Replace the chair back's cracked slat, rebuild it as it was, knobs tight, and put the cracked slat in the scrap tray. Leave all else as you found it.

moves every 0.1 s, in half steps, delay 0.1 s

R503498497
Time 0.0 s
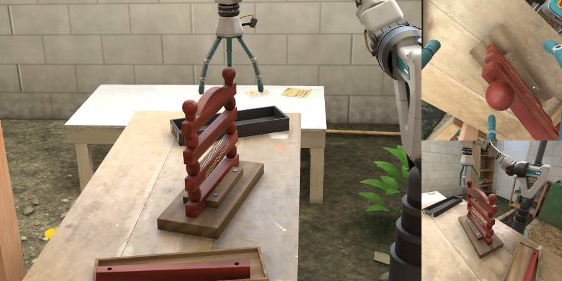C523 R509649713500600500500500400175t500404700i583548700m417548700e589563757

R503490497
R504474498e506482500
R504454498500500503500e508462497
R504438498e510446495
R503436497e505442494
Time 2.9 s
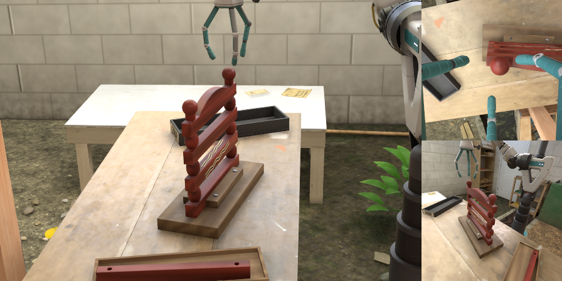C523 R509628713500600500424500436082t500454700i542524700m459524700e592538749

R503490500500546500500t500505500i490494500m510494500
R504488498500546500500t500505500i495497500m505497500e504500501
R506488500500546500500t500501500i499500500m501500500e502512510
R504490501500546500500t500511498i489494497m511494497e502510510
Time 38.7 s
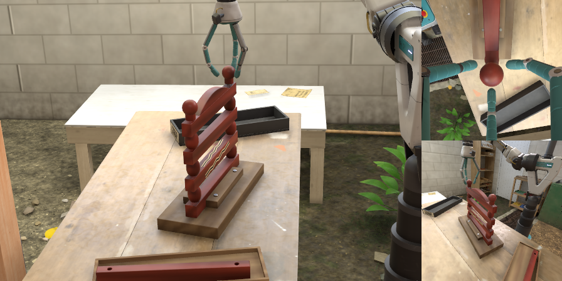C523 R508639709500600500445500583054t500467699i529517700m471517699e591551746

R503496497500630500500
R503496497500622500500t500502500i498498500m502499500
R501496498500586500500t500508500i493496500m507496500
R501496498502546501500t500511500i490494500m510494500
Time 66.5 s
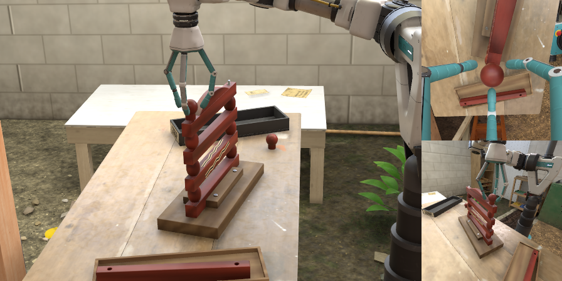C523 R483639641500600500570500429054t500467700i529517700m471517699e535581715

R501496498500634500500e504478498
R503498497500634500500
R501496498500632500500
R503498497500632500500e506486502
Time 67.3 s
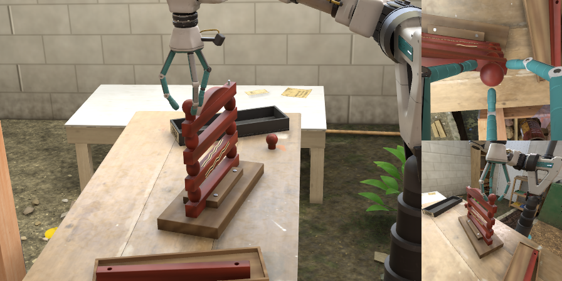C523 R482639641500600500425500434054t500467700i529517700m471517699e536574715

R503498500500634500500e507482501
R501496498500634500500
R503496497499632502500
R503496497500632500500e505480497
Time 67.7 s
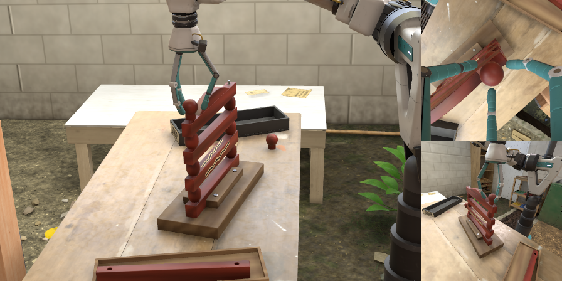C523 R482639641500600500400500510054t500467700i529517700m471517699e537570714

R503498497500632500500
R503498497500632500500e510474498
R504498498502632501500
R503498497502626501500t500503500i497499500m502499500
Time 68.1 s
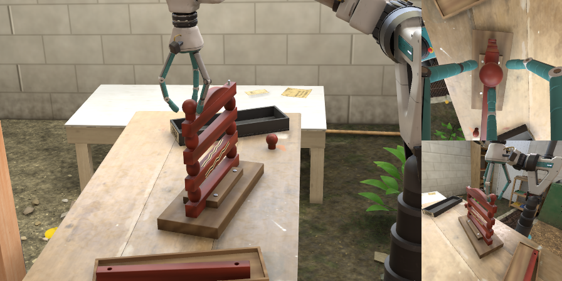C523 R483639641500600500438500579054t500467700i529517700m471517699e539566714

R503498497500588500500t500509500i492496500m507496500
R501498498500546500500t500512500i489494500m510494500
Rt500512500i489494500m510494500
Rt500501500i495497500m509495500
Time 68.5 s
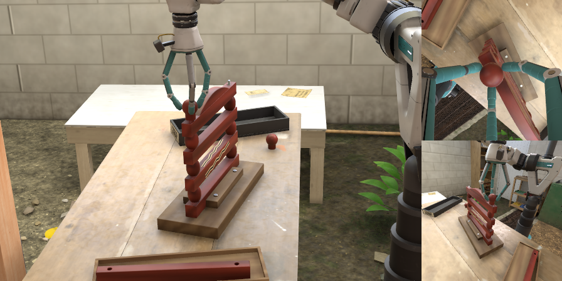C523 R482639641500600500483500598036t500476700i521512700m478512700e539563713

Rt500509497i491494496m509495497
Rt500524491i472484487m527484488
Rt500537484i458476477m541476478
R503496497500494500500t500536485i459476479
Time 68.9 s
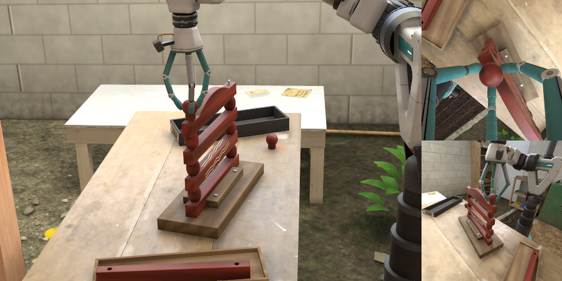C523 R482639641500600500483500599032t500477699i518511699m481512699e540563713

R504496498500456500500t500537485i458474478m543474477e499508504
R503494500499414502500t500539484i455471475m545471474
R503494500499382502500i455471474e495522509
R503496500500372500500
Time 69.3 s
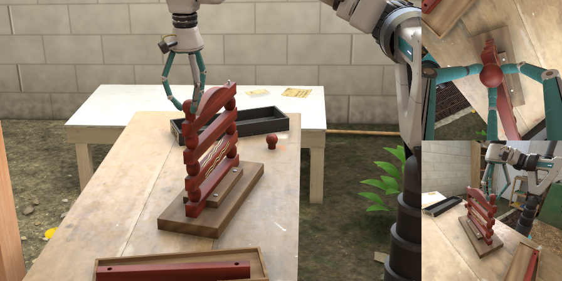C523 R482640641500600500453500588031t500478699i518512699m481512699e539564713

R503494500500368500500
R503496500500368500500e495522506
R503494500500368500500
R503494500502370501500m544470474
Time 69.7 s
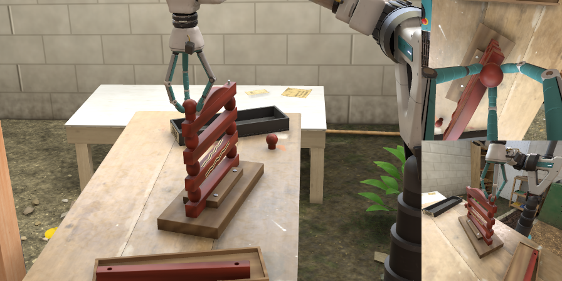C523 R482640641500600500404500528031t500478699i518511699m482512699e538569714

R503496500500370500500
R503494500500368500500e493522502
R502494501500368500500
R500494500500368500500m543468474
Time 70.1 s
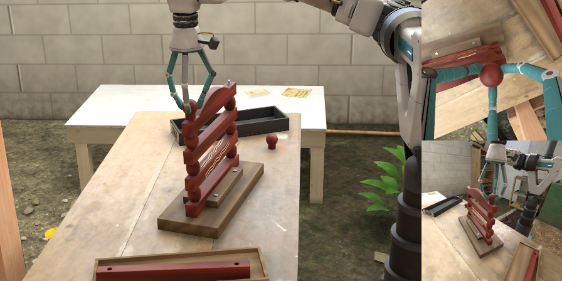C523 R483640641500600500409500459031t500478699i518511699m482513699e537573715

R500494500500368500500e494518500
R500494500502368501500
R500494500502370501500
R500496500502370501500
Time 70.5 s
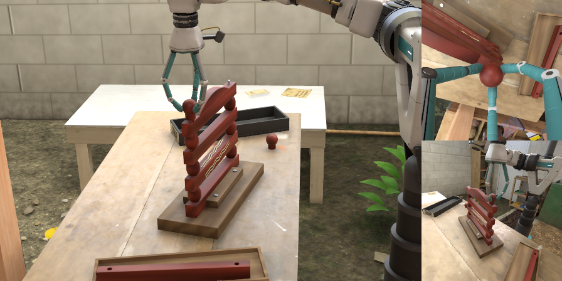C523 R483639641500600500477500403031t500478699i518512699m481512699e536576715

R500494500500370500500e494520500
R500494500500368500500
R498494499502368501500i456470474m544467473
R500496497502368501500e494516498
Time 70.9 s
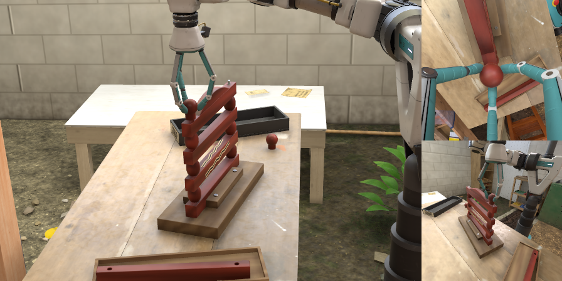C523 R483639641500600499554499416031t500478699i517512699m481512699e535580716

R500494497502368501500
R500494497502368501500
R500494497500370500500e497512500
R500494497500370500500
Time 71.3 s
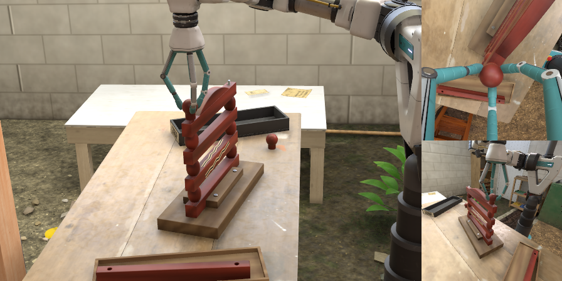C523 R483639641500600500598500480031t500478699i517512699m481512699e534583715

R500494497500368500500
R503494497502374501500t500530489i466476483m534475482
R503494497500412503500t500510497i488492496m512491496e500508503
R503496497500454503500t500499500i501500500m500500501
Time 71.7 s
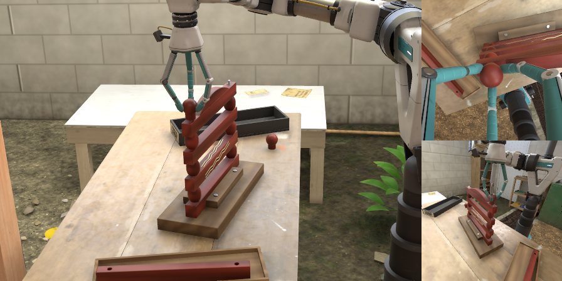C523 R483639641501600500588500548031t500478699i517512699m481512699e534585715

R503496497500484500500t500499500i501501500m499501500
Rt500499500i502500500m499501500
Rt500499500i501500500
Rt500495500i506502500m496503500
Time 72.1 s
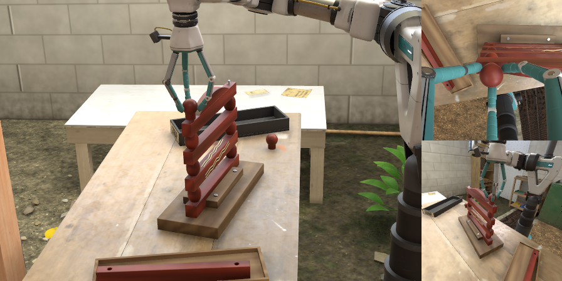C523 R482639641500600500576500565037t500475699i520513699m478513700e534585715

Rt500491500i510504500m493504499
Rt500493500i508503500
Rm497501500
hold
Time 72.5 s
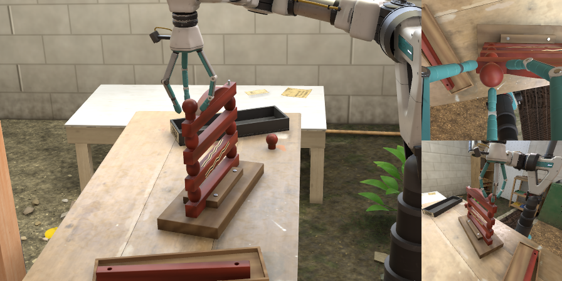C523 R483639641500600500576500565054t500467699i529517699m471517699e534585715

R503496497
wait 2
R503498497500546500500
R503498497500590500500
R503498497500622500500e505486504
R501498498500628500500
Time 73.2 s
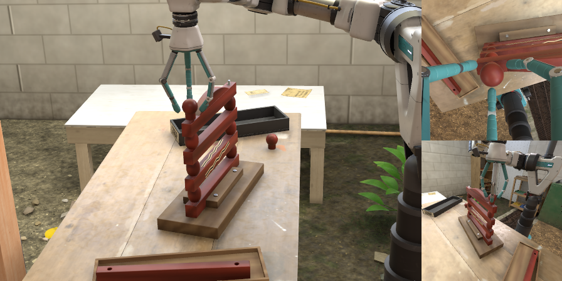C523 R483639641500600500585500553054t500467699i529517699m472517700e534585715

R501498498502630501500
R501496498502632501500
R503498497500632500500e506484502
R503498497500632500500
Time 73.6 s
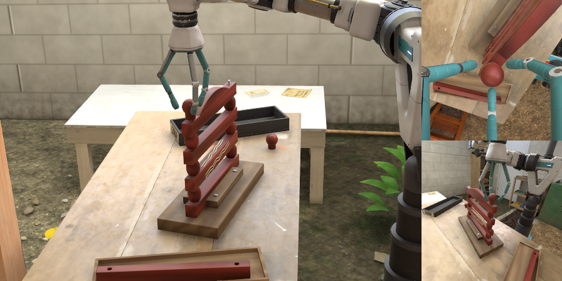C523 R482639641500600500595500468054t500467699i529517699m472517700e534582715

R503496497500630500500
R501496498500630500500e504484501
R501498498500632500500
R503498497500632500500
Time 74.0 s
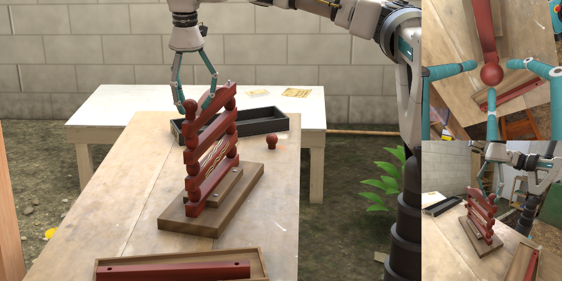C523 R482639641500600500543500410054t500467699i529517699m472517700e535579715

R504498498500632500500e506484502
R503498497500632500500
R503496497502632501500
R503498497500630500500e507480501
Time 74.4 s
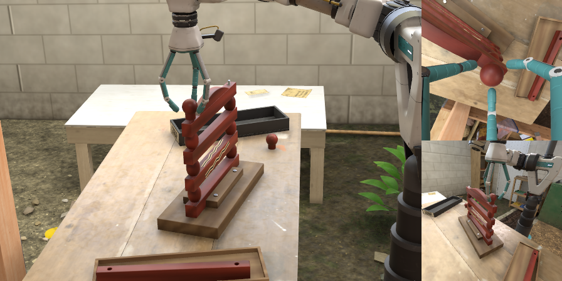C523 R483639641500600500474500404054t500467699i529517699m472517700e536576715

R501498498500630500500
R501498498500632500500
R504496498500632500500
R503496497502632501500e509482502
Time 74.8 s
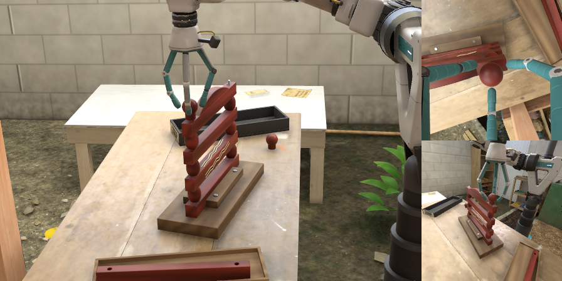C523 R482639641500600500408500461054t500467699i529517699m472517700e537572714

R503498497500630500500
R503498497500630500500e510472498
R501498498500632500500
R501496498502632501500
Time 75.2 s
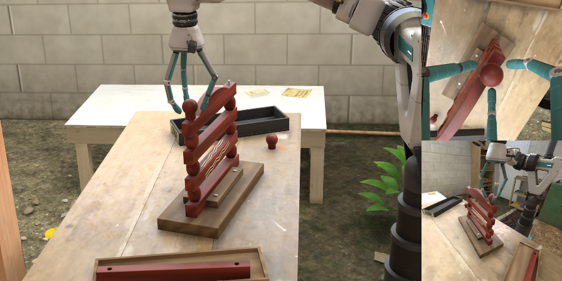C523 R483639641500600500408500539054t500467699i529517699m472517700e538568714

R504498498502632501500
R503498497500624503500t500502500i498499500m502498500e508478497
R501498498499588502500t500507500i493496500m507495500
R501496498500546500500t500511500i490494500m510494500
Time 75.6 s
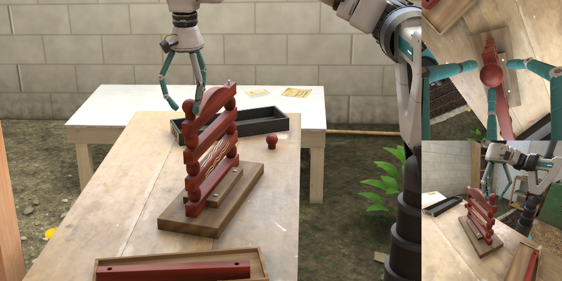C523 R482639641500600500464500593053t500467699i529517699m472516700e539564713

Rt500511500i490494500m511494500
R503498497t500510501i491495500m501500500
Rt500508497i488493496m514492495
Rt500518493i475486489m528483488
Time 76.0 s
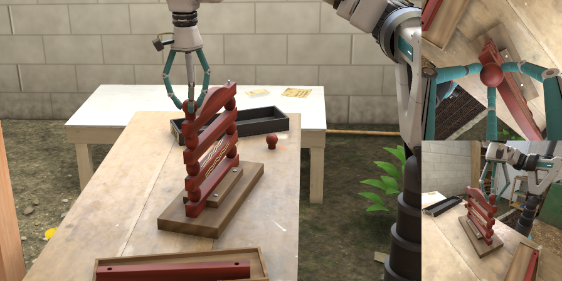C523 R482639641500600500484500599035t500477700i520512700m479513701e540562712

R503500500t500525489i467481483m537478482
Ri468482485m535479484
Rt500524491i468484486
R504496498500476500500m534478484
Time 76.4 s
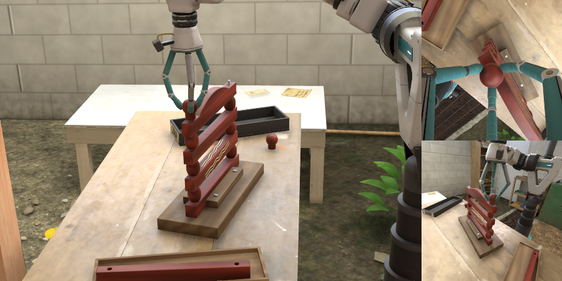C523 R482639641500600500484500599032t500478698i519510699m480512699e540562712

R504496498500434500500t500526490i466483484m536477482
R504496498500396500500t500530489i462480481m541475479e495522509
R504496498500374500500t500533486i458478477m545472475
R503496500500368500500t500535486i456476476m547471474
